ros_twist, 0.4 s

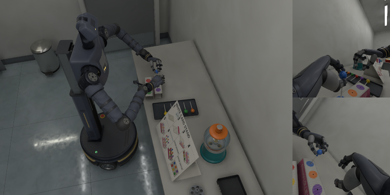R 495 35 926, 37 44 -82, 52 63 57, 40, tips 15 20 124, 24 74 126, 7 74 125, -10 40 66, -21 39 59. L 469 178 904, 22 -88 -43, -77 12 -63, 20, tips 15 -28 124, 24 -63 126, 7 -63 125, -10 -43 56, -22 -42 51. Base. Camera 539 -1342 2453, -7 63 -78, 100 4 -6

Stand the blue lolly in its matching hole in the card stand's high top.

right_twist: {linear: {x: 0.000, y: 0.000, z: 0.000}, angular: {x: 0.00, y: 0.00, z: 0.00}}
right_gripper: {position: 0.039}
right_thumb: {thumb_x: 0.000, thumb_y: 0.000, thumb_z: 0.000}
right_index: {index_x: 0.000, index_y: 0.000, index_z: 0.000}
right_middle: {middle_x: 0.000, middle_y: 0.000, middle_z: 0.000}
right_ring: {ring_x: 0.000, ring_y: 0.000, ring_z: 0.000}
right_little: {little_x: 0.000, little_y: 0.000, little_z: 0.000}
left_twist: {linear: {x: -0.005, y: 0.006, z: -0.091}, angular: {x: -0.04, y: -0.05, z: 0.00}}
left_gripper: {position: 0.006}
left_thumb: {thumb_x: -0.003, thumb_y: 0.024, thumb_z: 0.006}
left_index: {index_x: 0.002, index_y: -0.014, index_z: 0.005}
left_middle: {middle_x: -0.001, middle_y: -0.012, middle_z: 0.004}
left_ring: {ring_x: 0.000, ring_y: 0.000, ring_z: 0.000}
left_little: {little_x: 0.000, little_y: 0.000, little_z: 0.000}
cmd_vel: {linear: {x: 0.000, y: 0.000}, angular: {z: 0.000}}
